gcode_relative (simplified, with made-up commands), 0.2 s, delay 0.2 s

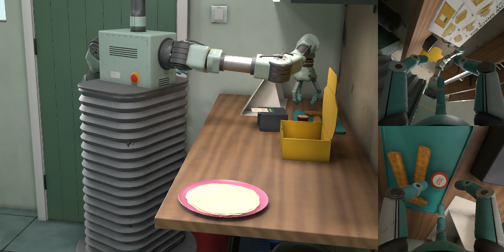R 453 -556 99, 0 0 -100, -24 97 0, 62, tips 0 -39 147, 34 20 146, -34 19 147. L 377 35 146, 10 -98 -14, 93 5 35, 58, tips 0 37 146, 32 -19 146, -32 -19 147. Base. Camera -1483 -1308 558, 79 55 -28, 57 -82 2

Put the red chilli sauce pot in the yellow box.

T1 G91 G1 X1.0 Y-1.5 Z-15.9 A0.0 B0.1 C-8.6 S63.4
T2 G91 G1 X0.0 Y0.0 Z0.0 A0.0 B0.0 C0.0 S58.4
